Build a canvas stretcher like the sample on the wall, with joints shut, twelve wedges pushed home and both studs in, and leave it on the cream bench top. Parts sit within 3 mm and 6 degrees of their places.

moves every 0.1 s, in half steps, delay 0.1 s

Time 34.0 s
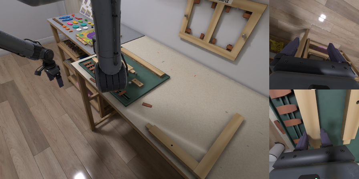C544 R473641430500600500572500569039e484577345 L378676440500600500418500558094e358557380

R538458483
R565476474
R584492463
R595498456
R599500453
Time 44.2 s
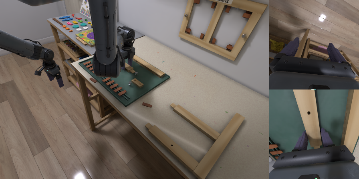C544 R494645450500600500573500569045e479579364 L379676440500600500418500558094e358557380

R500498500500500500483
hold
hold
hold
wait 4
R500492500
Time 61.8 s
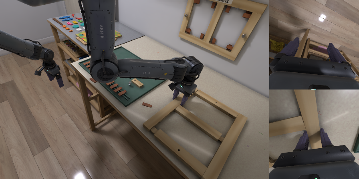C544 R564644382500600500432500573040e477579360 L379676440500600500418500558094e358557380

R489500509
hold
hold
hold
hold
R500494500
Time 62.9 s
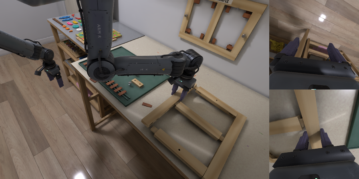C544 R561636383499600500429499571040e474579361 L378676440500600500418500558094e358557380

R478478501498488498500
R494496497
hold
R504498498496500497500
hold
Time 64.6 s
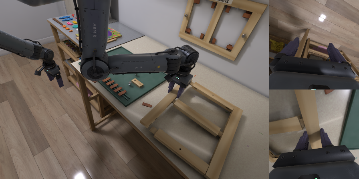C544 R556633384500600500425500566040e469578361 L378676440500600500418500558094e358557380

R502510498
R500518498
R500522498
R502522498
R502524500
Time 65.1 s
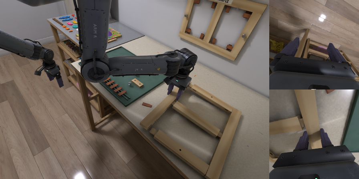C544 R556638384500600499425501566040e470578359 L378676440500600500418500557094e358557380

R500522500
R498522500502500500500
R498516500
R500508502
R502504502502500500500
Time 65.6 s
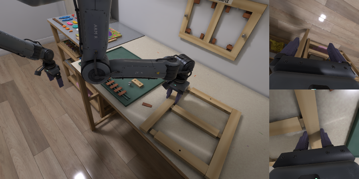C544 R556644384501600499425501566040e470578357 L378676440500600500418500558094e358557380

hold
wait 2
R500500500
hold
R502500498502498500500
R504500498
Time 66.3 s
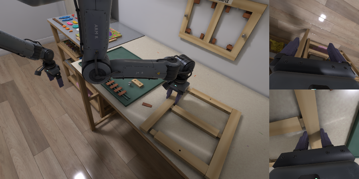C544 R556644384500600499424501565040e471578358 L378676440500600500418500557094e358557380

R506500497502496500500
R506500497
R504500498500496498500
R504500498500496498500
hold
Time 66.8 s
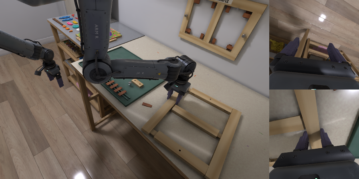C544 R557644383500600499423501563040e471579358 L378676440500600500418500558094e358557380

R502500500
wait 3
R502500498
R505500493
R509500489
R511500489500498500500
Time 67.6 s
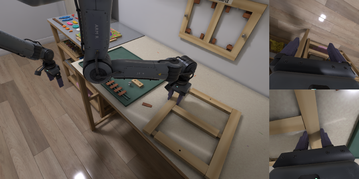C544 R558644382500600499422501563040e472579358 L378676440500600500418500558094e358557380

R508500487
R508500487
R509500489
R507500493
R503500496
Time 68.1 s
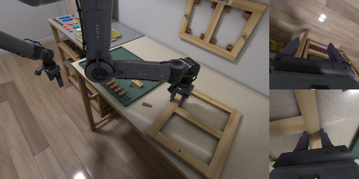C544 R561644379500600500422500562040e473579359 L378676440500600500418500558094e358557380

hold
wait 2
R502500498500500500510
R502500498500500500508
hold
hold
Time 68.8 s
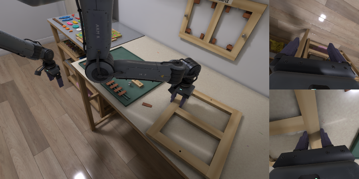C544 R561644378500600500422500562040e474579359 L378676440500600500418500558094e358557380

hold
hold
hold
hold
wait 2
R500490500
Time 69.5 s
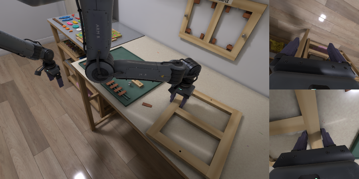C544 R561644378500600499422501562048e474579359 L378676440500600500418500558094e358557380

R498478502
R492460513
R479448527500500502476
R460460549500502502500
R440480570
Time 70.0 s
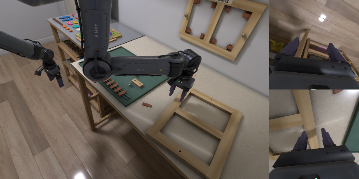C544 R559636381500600500422500562048e471579361 L379676440500600500418500557094e358557380

R427492578500504500500
R421498576
R419500575502504500500
R416500571
R413502565500502502500
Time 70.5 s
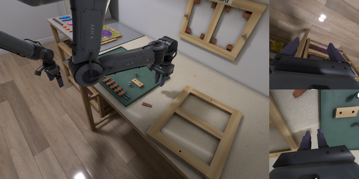C544 R537633403501600500424501565024e463577352 L378676440500600500418500558094e358557380

R411502559500504502500
R408500552502504500500
R405500548502504500500
R402502542500504502500
R400502537500504502500
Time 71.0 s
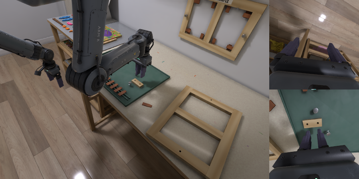C544 R511633419501600500426501568024e467575340 L378676440500600500418500557094e358557380

R397502531
R396502525500504500500e537498487
R394500519e538500495
R391500514500504502500e541502503
R390502508500504502500e540504511
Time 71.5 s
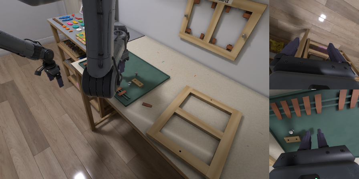C544 R482633426501600500429501570024e479575336 L379677440500600500418500558094e358557380

R389502502e537506520
R395502497500502500500e529506527
R406502493500504500500e520506528
R435500496e509504521
R466500498e501502510
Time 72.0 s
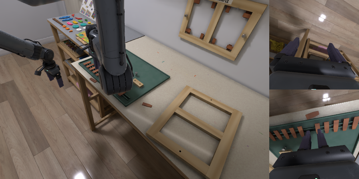C544 R454633425501600500431501572024e489576342 L378676440500600500418500558094e358557380

R488502498e498500502
Re498500498
R500500500
hold
hold
hold
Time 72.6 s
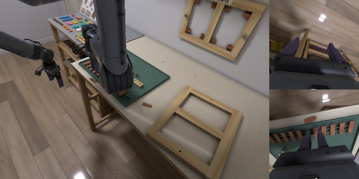C544 R452633425501600500431501572024e489577343 L378676440500600500418500558094e358557380

R498504502500502502500
R497510504
R496522502
R500532502
R502538500
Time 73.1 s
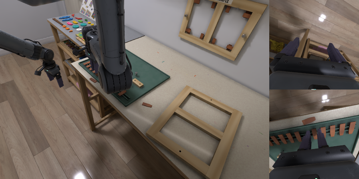C544 R451637426500600500432500573024e488577343 L378676440500600500418500558094e358557380

R500536500
R500526500
R500512500
R500504500
hold
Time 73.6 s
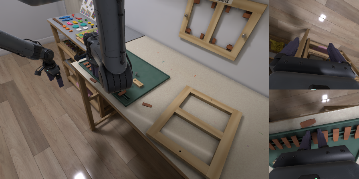C544 R451644426500600500432500573024e488577344 L378676440500600500418500558094e358557380

hold
R500500500502500500493
hold
hold
hold
hold
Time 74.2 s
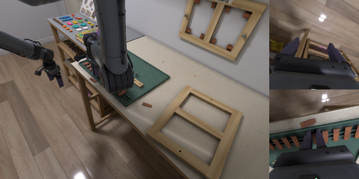C544 R451644426500600501432500573018e489577344 L379677440500600500418500558094e358557380

hold
hold
R502488500
R508476499500502500500
R530468496498506500500
R554466493498512500500
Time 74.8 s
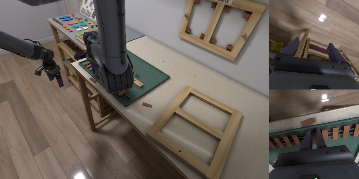C544 R452641426500600501432499573018e489577343 L378676440500600500418500558094e358557380

R579478488500520500500
R597494486500524500500
R605500485500524500500
R607500483500526498500
R606500481500526498500
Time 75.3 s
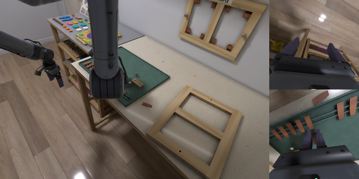C544 R474636423499600500446499584018e482574333 L379677440500600500418500557094e358557380

R606500481500526498500
R606502479500526498500
R606502477500526500500
R606500475500526500500
R603500473500526498500
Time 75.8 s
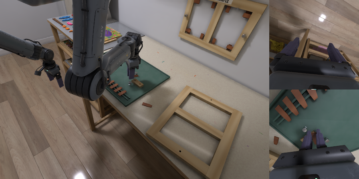C544 R504636416499600500469500595018e467573334 L379676440500600500418500558094e358557380

R603500473500526498500
R603500471500524498500
R603500469500524498500
R603498469500526498500
R601498467500526500500
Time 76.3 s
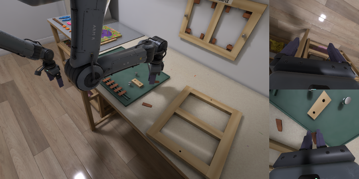C544 R529637408499600500491500600018e464576348 L378676440500600500418500558094e358557380

R601500465500526500500
R600500463500526498500
R602498459500526498500
R600498457500526498500
R598500458500526498500
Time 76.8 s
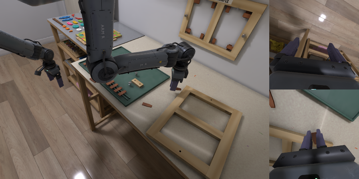C544 R560637396499600501518499598018e477579361 L378676440500600500418500557094e358557380

R597500456500526500500
R597498454498524500500
R597498450498524498500
R594500448500526498500
R594500448500526500500
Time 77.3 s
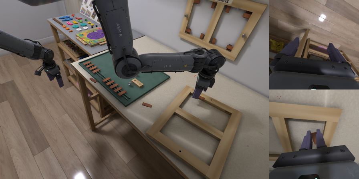C544 R587636383500600500542500591018e499577365 L379676440500600500418500558094e358557380

R592500448500524500500
R583504451500522498500
R566510460500518498500
R537518475500512498500
R517522490
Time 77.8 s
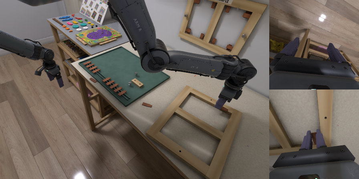C544 R610638370499600501561500580018e521569366 L379676440500600500418500558094e358557380

R504518498
hold
hold
hold
hold
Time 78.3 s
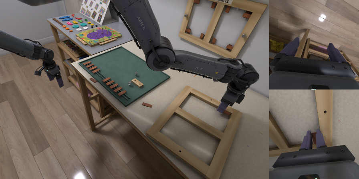C544 R613641368500600501562499578018e524567366 L378676440500600500418500558094e358557380

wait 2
R498504500
R498512498498498500500
R498520498
R500524500500498500500
R502518500
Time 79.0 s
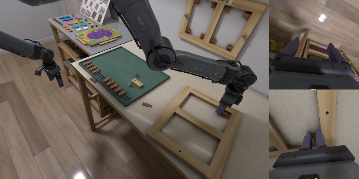C544 R612644368500600500561500579018e524567366 L378676440500600500418500558094e358557380

R504508498
R509504493
R515502488
R516500486
R517498488
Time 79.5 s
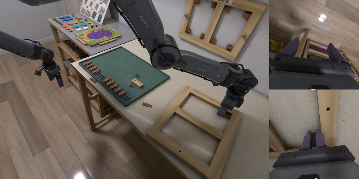C544 R614646367500600500561500579018e528565365 L378676440500600500418500558094e358557380

R513500492
R507500495500500500503
hold
hold
hold
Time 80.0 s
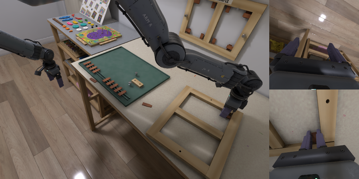C544 R617646364500600500561500579021e531563364 L378676440500600500418500557094e358557380

hold
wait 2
R500490500
R500478500
R500462498500490500500
R501452496500478500540
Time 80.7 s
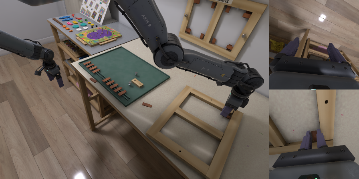C544 R617643365500600500560500580021e530563364 L379676440500600500418500558094e358557380

R503464492500458500540
R504486487500440502540
R504496485500430502540
R504498485500426500540
R504500485500424500540
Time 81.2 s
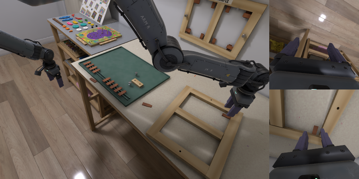C544 R618636362500600500520500598042e529564361 L378676440500600500418500558094e358557380

R504500485500424500538
R506500485500424500500
R504500485500426500500
R504500487500430500500e521482473
R505500489502438500500
